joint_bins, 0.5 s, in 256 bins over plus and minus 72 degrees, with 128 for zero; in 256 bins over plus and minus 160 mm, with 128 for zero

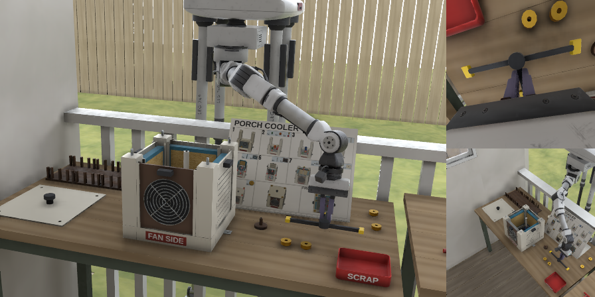R joints -19 97 -125 56 -73 63 72, 774 438 56, 17 0 -99, -3 -100 0, 9. Torso joints 657. Base. Camera 2147 493 658, -93 -25 -29, -27 96 3

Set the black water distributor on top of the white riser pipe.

146 150 142 149 133 142 127 0 127 128 128 128
